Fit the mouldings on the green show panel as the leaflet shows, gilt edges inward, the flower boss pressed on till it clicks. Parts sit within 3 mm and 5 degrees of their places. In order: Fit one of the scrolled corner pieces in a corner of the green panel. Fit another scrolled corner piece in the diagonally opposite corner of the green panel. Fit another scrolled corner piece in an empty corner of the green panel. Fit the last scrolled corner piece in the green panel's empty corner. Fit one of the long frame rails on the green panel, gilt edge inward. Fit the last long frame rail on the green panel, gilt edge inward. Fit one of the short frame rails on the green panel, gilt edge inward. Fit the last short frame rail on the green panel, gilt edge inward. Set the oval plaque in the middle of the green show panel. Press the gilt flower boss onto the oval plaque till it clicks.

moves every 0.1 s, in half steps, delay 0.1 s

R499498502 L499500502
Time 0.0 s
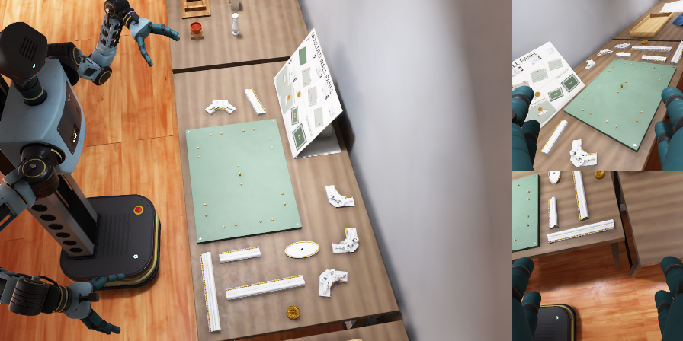C558 R412793329560578515503517401112t519434631i519566631m481566631r481434631e314770355 L421785549574530440433524430112t519566631i519434631m481434631r481566631e344835570

R501498503
R507496508505502498500
R518494517513508498500
R534490530522514496500
R552486543534518496500
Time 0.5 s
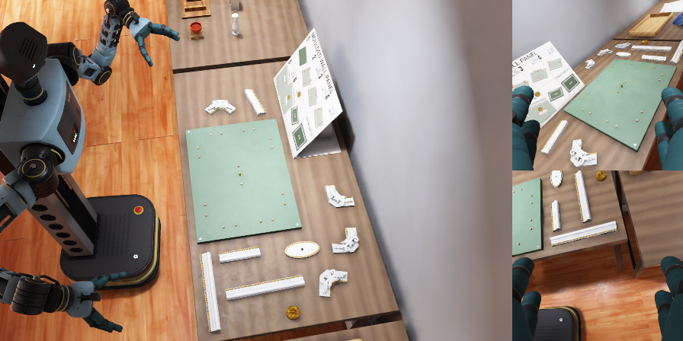C558 R415792331562577518500523403112t519434631i519566631m481566631r481434631e315770354 L421785549574530440433525430112t519566631i519434631m481434631r481566631e344835570

R568480559546524495500
R580476575559528495500e539490482
R590472591571534499500
R595468606586538505500
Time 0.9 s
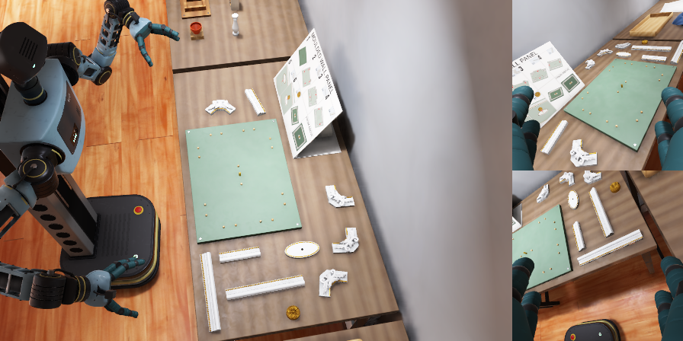C558 R427789342566568530486551415112t519434631i519566631m481566631r481434631e321769351 L421785549574530440433525430112t519566631i519434631m481434631r481566631e344835570

R600466619601540511500
R601464629614542520500
R599462637626544531500
R595462644639542545500
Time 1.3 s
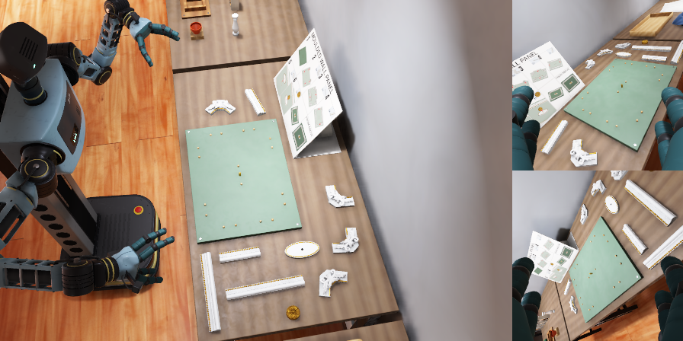C558 R444783363570551550464586464112t519434631i519566631m481566631r481434631e332768348 L421785549574530440433524430112t519566631i519434631m481434631r481566631e344835571

R590462646650540560500
R584464645656538572500
R578468639662534587500
R571474631667528599500
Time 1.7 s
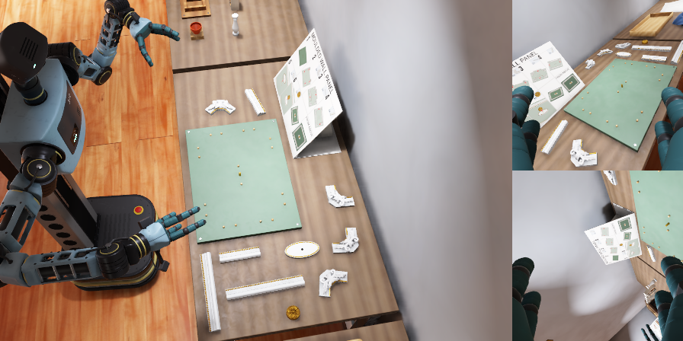C558 R459777387569525568434560545112t519434631i519566631m481566631r481434631e345770345 L421785549574530440433524430112t519566631i519434631m481434631r481566631e344835571

R565482624668522610500
R561492614668518619500
R557504605667512625500
R551516595665508629500
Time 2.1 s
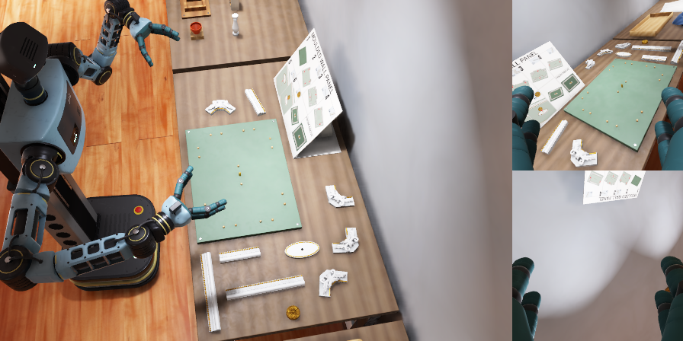C558 R470774406569502572436455562112t519434631i519566631m481566631r481434631e358776345 L421785549574530440433524430112t519566631i519434631m481434631r481566631e344835571

R547526586659504631500
R539538580652502631500
R532548576644500629500e555554520
R525554572633498624500e549554522
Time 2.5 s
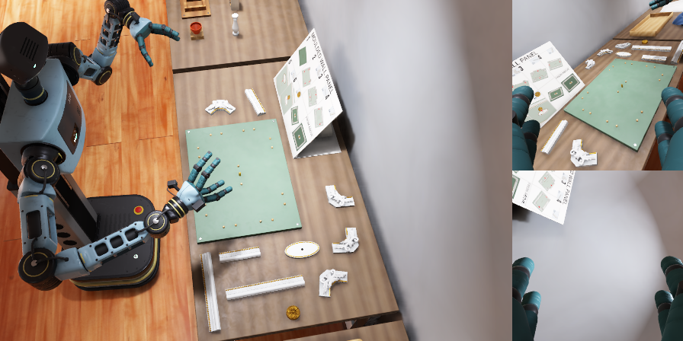C558 R478780420573492568497400491112t519434631i519566631m481566631r481434631e369784348 L421785549574530440433524430112t519566631i519434631m481434631r481566631e344835570

R519556567622498615500
R513556561611498607500
R504556556598500596500
R499552552584500586500
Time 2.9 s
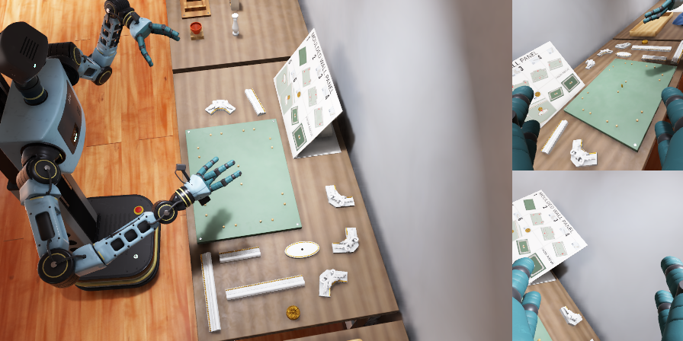C558 R481789430577496564551443436112t519434631i519566631m481566631r481434631e375792351 L421785549574530440433524430112t519566631i519434631m481434631r481566631e344835570

R495546543570500574500e517534516
R495536536556500560500e514522512
R494528528542500545500
R494518520528500529500
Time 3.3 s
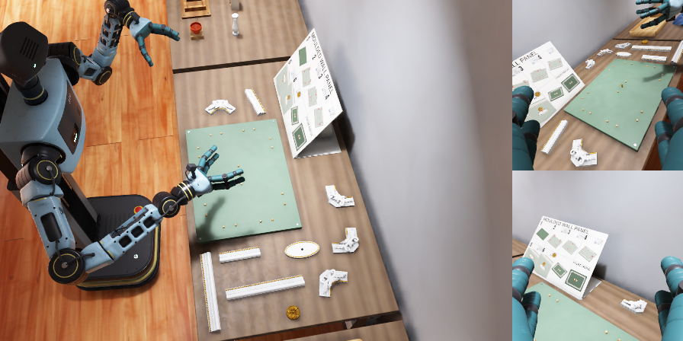C558 R480796436577502564564491423112t519434631i519566631m481566631r481434631e378797354 L421785549574530440433524430112t519566631i519434631m481434631r481566631e344835570

R494510511515500515500
hold
R497500501
hold
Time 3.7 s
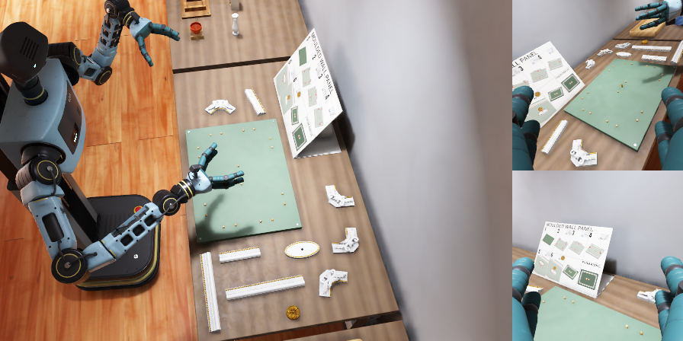C558 R480797438577503564564500423112t519434631i519566631m481566631r481434631e378799355 L421785549574530440433524430112t519566631i519434631m481434631r481566631e344835570

hold
hold
hold
R496498500
hold
hold
R496498498
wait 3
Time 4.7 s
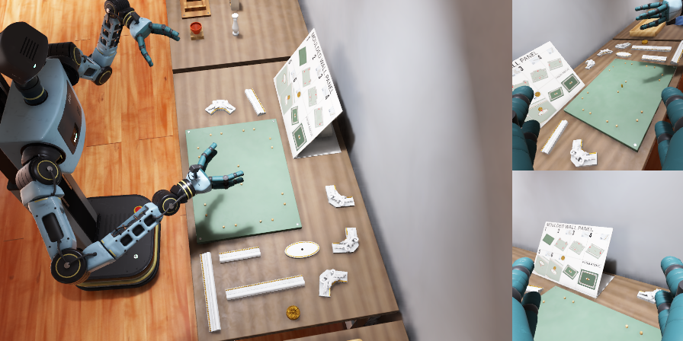C558 R480797438577503564564500423112t519434631i519566631m481566631r481434631e378799354 L421785549574530440433524430112t519566631i519434631m481434631r481566631e344835570

B501500499
B506498497
B515495494
B524492490
B532489487
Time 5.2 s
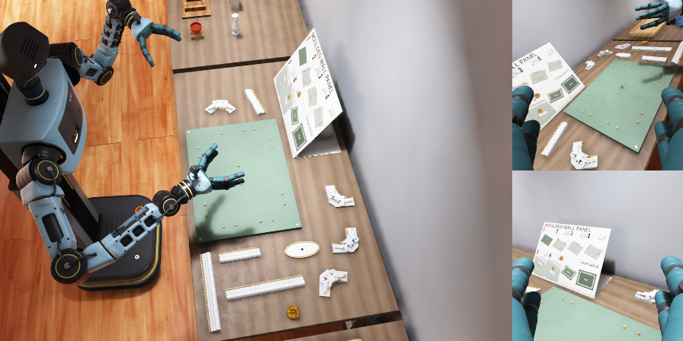C558 R482797435578503563563500422112t519434631i519566631m481566631r481434631e382799352 L425784547573529439432525431112t519566631i519434631m481434631r481566631e352835569

B539487484
B545485481
B551483478
B555481477
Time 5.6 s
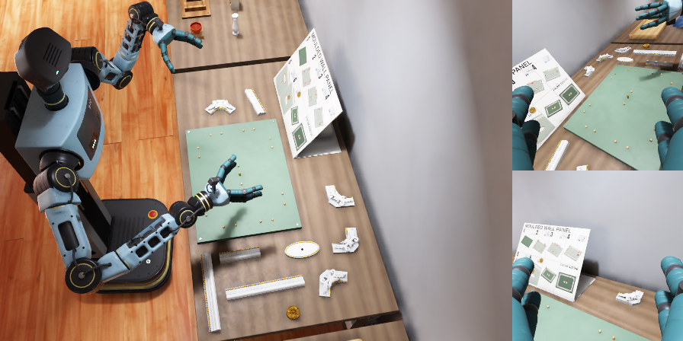C558 R499797422581503559559500419112t519434631i519566631m481566631r481434631e395799344 L448785537570530435429524434112t519566631i519434631m481434631r481566631e377835562

B557480476
B558480475
B559480474
B558480475
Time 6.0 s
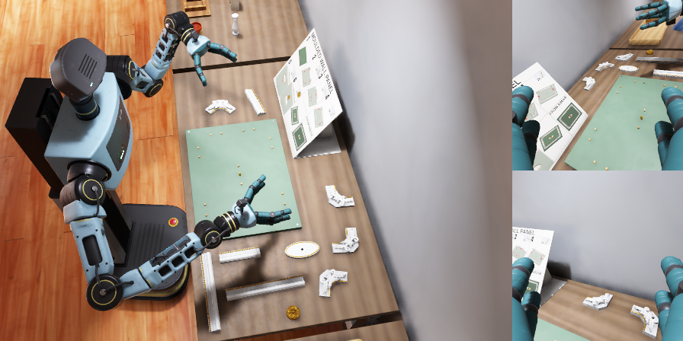C558 R521797402585503553553500415112t519434631i519566631m481566631r481434631e410799332 L478785521565530430424524440112t519566631i519434631m481434631r481566631e409835551

B556481476
B552483478
B547485480
B540486483
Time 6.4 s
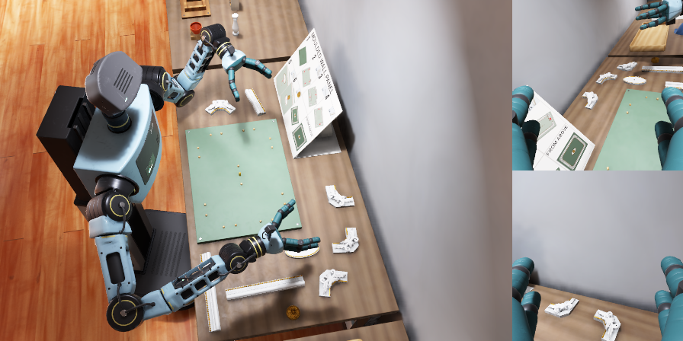C558 R540798382588503547547500411112t519434631i519566631m481566631r481434631e424798321 L506785503560530425420524446112t519566631i519434631m481434631r481566631e438835539

B533488486
B526491489
B518495492
B509498496
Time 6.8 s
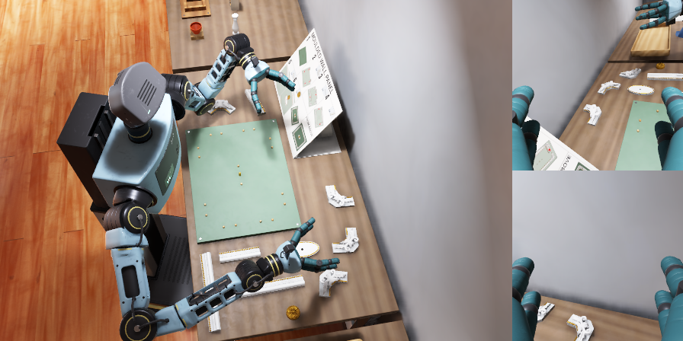C558 R550797370590503543543500410112t519434631i519566631m481566631r481434631e431798314 L520785492557530423418524449112t519566631i519434631m481434631r481566631e452835532

hold
hold
hold
hold
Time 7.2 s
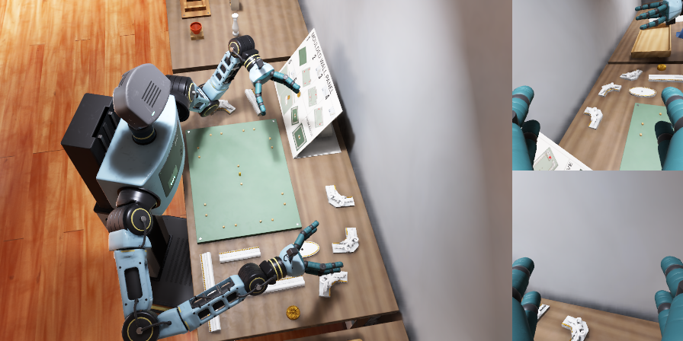C558 R550797369590503543543500410112t519434631i519566631m481566631r481434631e431798314 L521785492556529423418525449112t519566631i519434631m481434631r481566631e453835532

R503502499
hold
hold
hold
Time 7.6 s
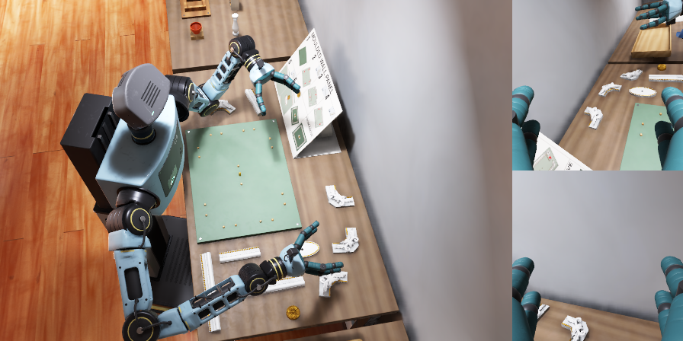C558 R551797369590503543543500410112t519434631i519566631m481566631r481434631e431799314 L522785492556530423417524449112t519566631i519434631m481434631r481566631e453835532

hold
hold
R499500502t500501500i500499500m500499500r500501500
R503504506499502502500t500505500i500495500m500495500r500505500
R509512514497504505500
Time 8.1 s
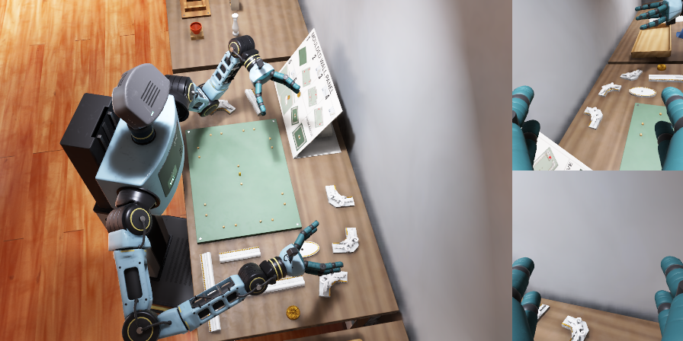C558 R551797369590503543543500410112t519435631i519565631m481565631r481435631e432799314 L522785492556530423417524449112t519566631i519434631m481434631r481566631e453835532

R522526527494508511500t500504500i500496500m500496500r500505500
R535538544494512515500t500504501i500494502m500494502r500506502
R550552559493518521500t500512502i500481503m500481503r500519503
R561564569490522527500t500504501i500494501m500494501r500506501
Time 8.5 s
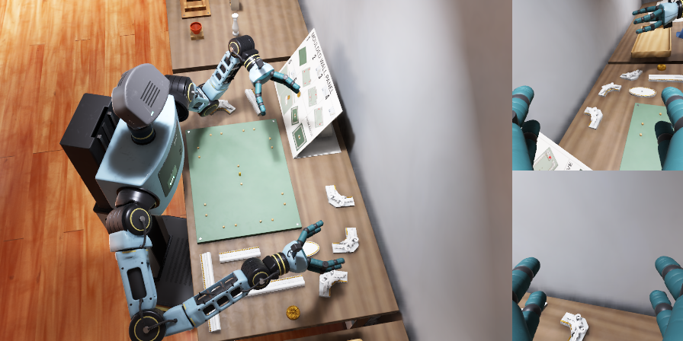C558 R555802374592510538538500408101t519441632i519558632m481558632r481442632e439806319 L522785492556530423418524449112t519566631i519434631m481434631r481566631e453835532

R564570575489524528500t500508501i500487501m500486501r500514501
R567572579490524531500t500494498i500510497m500510497r500490497e597548590
R567572579492524532500e597534598
R569572578492524532500e596522604
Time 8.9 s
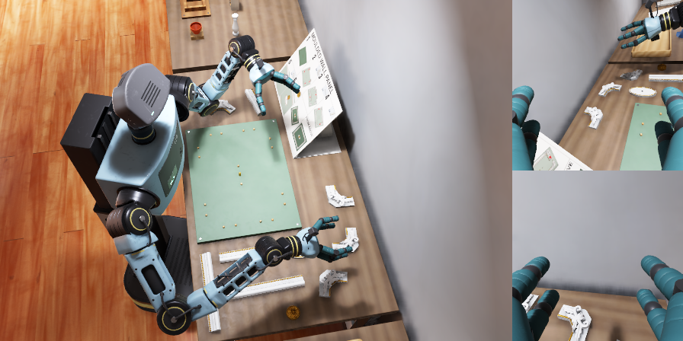C558 R567814386593527525526500403090t519445632i519552633m481552633r481449633e454815333 L522785492556530423418524449112t519566631i519434631m481434631r481566631e453835532

R568574577493524530500i500505499m500505499e593514611
R568572577493524530500e587502617
R562566572496524529500t500499500r500499500e576492613
R553558562497520526500
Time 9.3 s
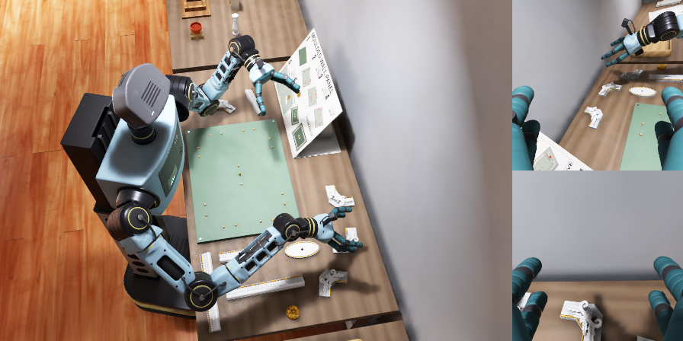C558 R579827398589543512513500401102t519441631i519560631m481560631r481441631e468816351 L522785492556530423418524449112t519566631i519434631m481434631r481566631e453835532

R539544546499516520500
R525528529498510512500
R513516514
R504506505
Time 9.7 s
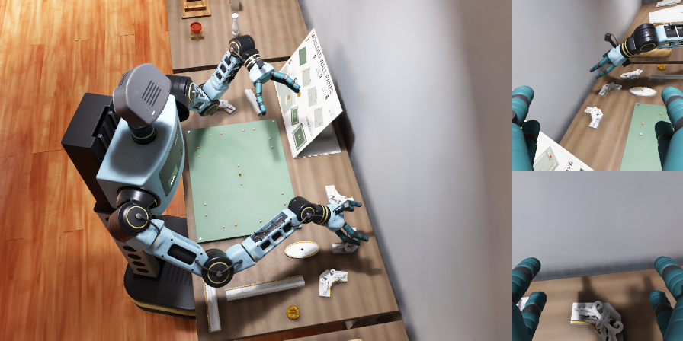C558 R585835405585553504505500400103t519440631i519560631m481560631r481440631e474814362 L522785492556530423418524449112t519566631i519434631m481434631r481566631e453835532

hold
hold
hold
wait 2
R497498496
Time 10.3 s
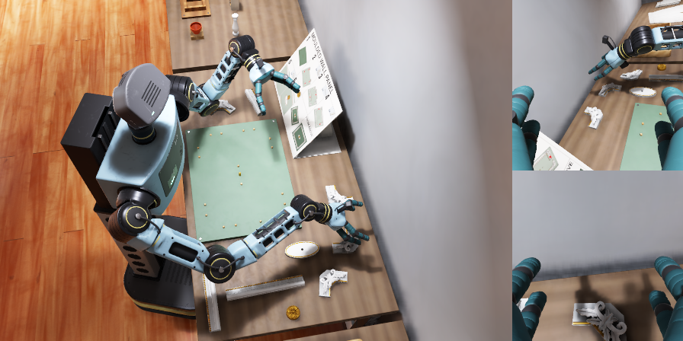C558 R586835406584554503504499400103t519440631i519560631m481560631r481440631e475814363 L522785492556530423417524449112t519566631i519434631m481434631r481566631e453835532

hold
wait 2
R496506498
R496514498
R496526498
